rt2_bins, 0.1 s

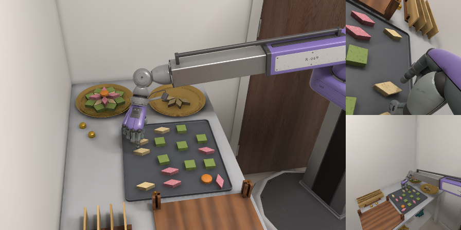R 825 -237 876, 0 0 -100, 69 73 0, 17, tips 15 22 122, 15 72 123, 6 36 87, -9 31 78, -18 32 70. Camera 1209 662 1753, -40 -68 -61, -87 49 2

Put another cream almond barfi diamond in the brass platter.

0 129 134 122 128 128 128 208 128 128 128 128 128 128 128 128 128 128 128 128 128 128 128
